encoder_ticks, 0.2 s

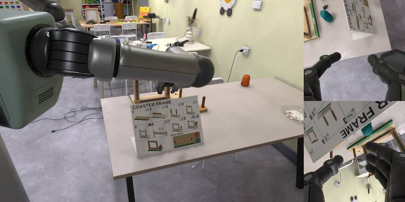R joints 65 59 -74 93 -50 -24 25, 680 -337 1079, 57 8 -82, 5 99 13, 39, tips 0 -29 145, 23 28 146, 0 28 147, -23 28 146. L joints 127 14 -119 125 -39 -8 -147, 467 -64 1222, 34 -38 -86, -93 -29 -24, 48, tips 0 33 145, 23 -103 129, 0 -32 147, -23 -103 129. Torso joints 929. Base. Camera -343 -553 1594, 83 25 -49, 29 -96 1
2789,2716,1204,3102,1484,1773,2332,39,0,-29,145,23,28,146,0,28,147,-23,28,146,3495,2210,689,3469,1606,1960,374,48,0,33,145,23,-103,129,0,-32,147,-23,-103,129,929,0,0,2048

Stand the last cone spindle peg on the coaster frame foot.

2790,2710,1204,3096,1483,1773,2331,40,0,-29,145,23,28,146,0,28,147,-23,28,146,3493,2213,686,3466,1608,1962,368,48,0,34,145,23,-102,130,0,-32,147,-23,-103,129,929,-17,-48,2056
